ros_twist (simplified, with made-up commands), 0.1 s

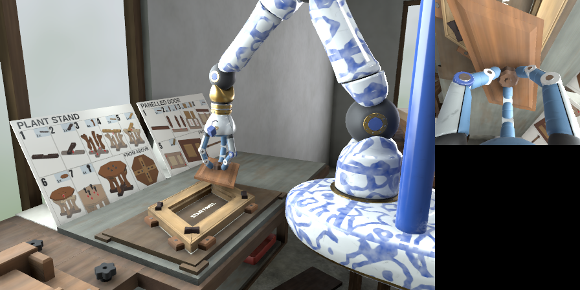R 457 50 916, 5 2 -100, 99 -15 5, 30, tips 0 -21 146, 20 12 146, -21 12 146. Base. Camera -140 848 1209, 59 -78 -23, -80 -60 -1

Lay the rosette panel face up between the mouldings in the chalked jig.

twist: {linear: {x: -0.083, y: 0.244, z: -0.014}, angular: {x: 0.05, y: -0.01, z: -0.76}}
gripper: {position: 0.015}
thumb: {thumb_x: 0.000, thumb_y: 0.000, thumb_z: 0.000}
index: {index_x: 0.000, index_y: 0.000, index_z: 0.000}
middle: {middle_x: 0.000, middle_y: 0.000, middle_z: 0.000}
cmd_vel: {linear: {x: 0.000, y: 0.000}, angular: {z: 0.00}}
